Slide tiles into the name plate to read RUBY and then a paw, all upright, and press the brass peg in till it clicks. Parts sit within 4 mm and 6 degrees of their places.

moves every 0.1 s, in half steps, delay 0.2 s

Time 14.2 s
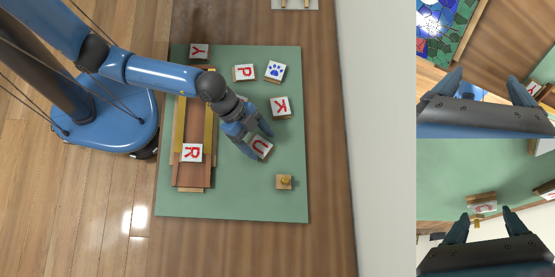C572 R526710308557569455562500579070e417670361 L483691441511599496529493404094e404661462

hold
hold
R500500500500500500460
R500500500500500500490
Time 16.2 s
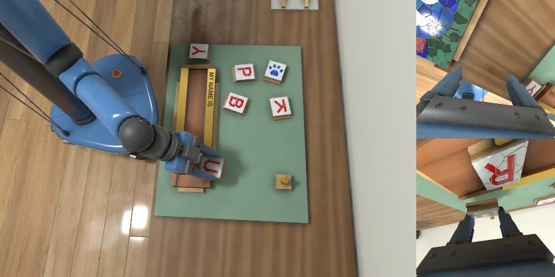C572 R491701291572568485521499598051e397674360 L483691441511599496529493404094e404661462

R479510489498492501500
R495504496
hold
R500498500
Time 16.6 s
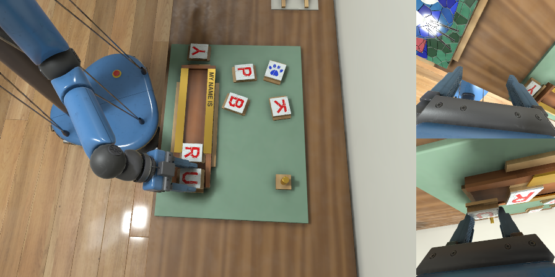C572 R479704286573568496506500600051e395674357 L483691441511599496529493404094e404661462

R500500500
R498512501501500502500
R497522502
R499522508
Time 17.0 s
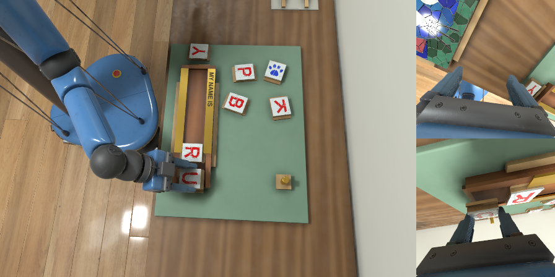C572 R479704286573568496506500600051e395674357 L483691441511599496529493404094e404661462

R501516517500502500500
R502510532
R503504546
R503500553
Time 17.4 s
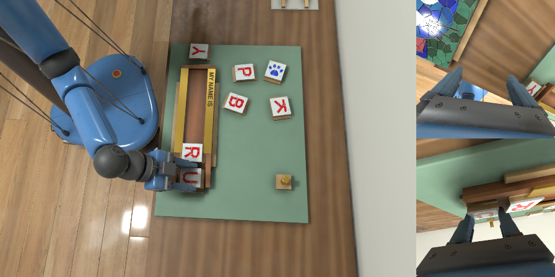C572 R479709288573569496506499600051e394674358 L483691441511599496529493404094e404661462

R502500552
R502500549
R502500542500498500510
R501500527500500500507
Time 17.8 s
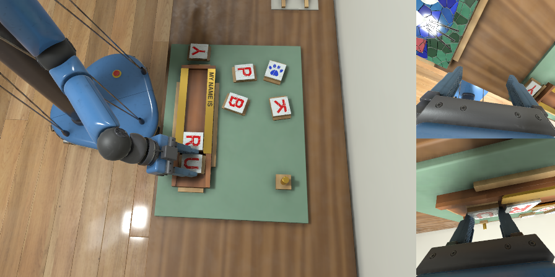C572 R480709298573569495507500600051e390675366 L483691441511599496529493404094e404661462

R501500514
hold
hold
hold
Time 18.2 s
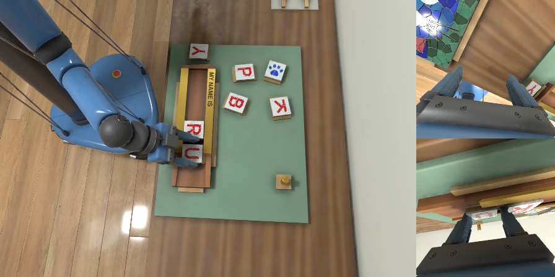C572 R480709305573569495507500600061e387675370 L483691441511599496529493404094e404661462

hold
hold
R500482500
R502464503500500500512
R518462524501506502500
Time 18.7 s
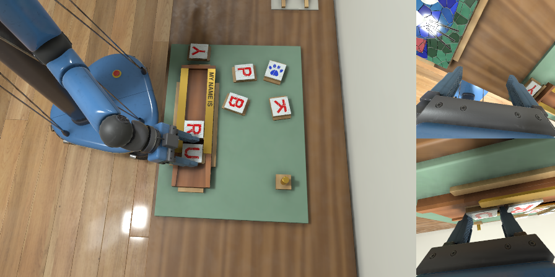C572 R480709305573569495507500600058e387675370 L483691441511599496529493404094e404661462

R538468549500512503500
R553480572500516503500
R562490586500520503500
R567496590500522503500
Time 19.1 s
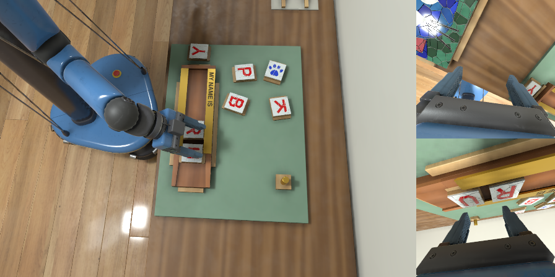C572 R486702312571570491513500599070e387675371 L483691441511599496529493404094e404661462

R566500588501522502500
R562508584501520502500
R557514577501518502500
R541516557503514500500
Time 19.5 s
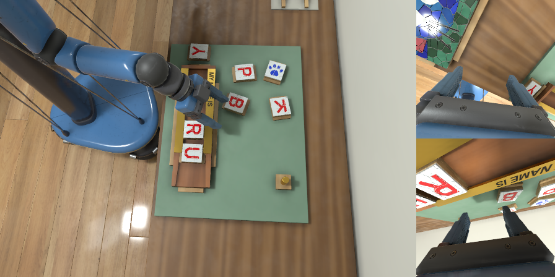C572 R500701332567571479529501596070e387675371 L483691441511599496529493404094e404661462

R525512536503508500500
R511506517
hold
R499500498500500500500
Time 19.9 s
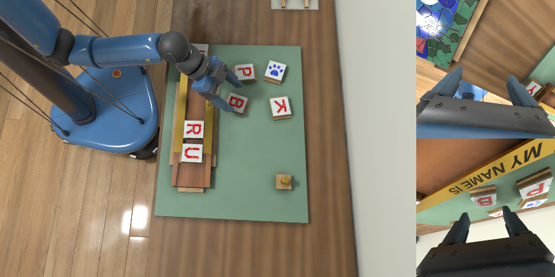C572 R509704343564572474538500593070e393675370 L483691441511599496529493404094e404661462

hold
hold
R509514498
R515528496
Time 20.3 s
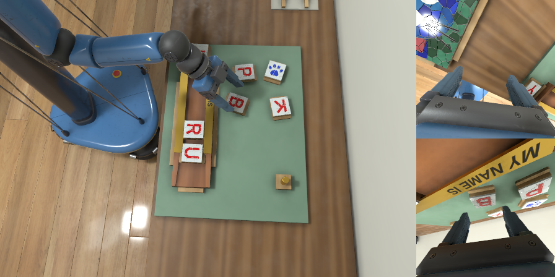C572 R509704343564572474538500593070e393675370 L483691441511599496529493404094e404661462

R514532495
R509528495500500500460
R503520498500500500460
R499512498500500500460
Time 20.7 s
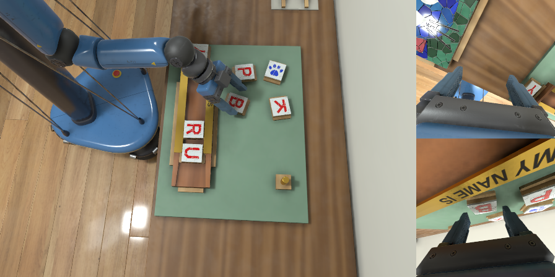C572 R511710342564572474538500593070e395675370 L483691441511599496529493404094e404661462

R497506500
R498502501500500500460
R498500501500500500490
R498500501500500500490
